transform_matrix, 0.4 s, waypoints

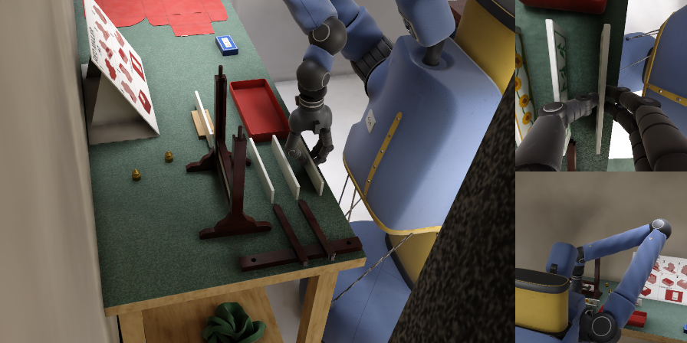R 367 42 37, -8 1 -100, -100 -3 8, 2, tips 0 -13 176, 15 11 178, -15 11 178. Base. Camera 830 1099 1010, -22 -71 -67, -97 24 6
matrix: 0.031 -0.996 -0.080 0.367 -0.999 -0.032 0.005 0.042 -0.008 0.079 -0.997 0.037; gripper: 0.002; thumb: 0.000 -0.013 0.176; index: 0.015 0.011 0.178; middle: -0.015 0.011 0.178
base: 0.000 0.000 0.000

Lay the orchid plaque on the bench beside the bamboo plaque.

matrix: 0.031 -0.996 -0.080 0.367 -0.999 -0.032 0.005 0.042 -0.008 0.080 -0.997 0.044; gripper: 0.012; thumb: 0.000 -0.020 0.176; index: 0.015 0.018 0.178; middle: -0.015 0.018 0.178
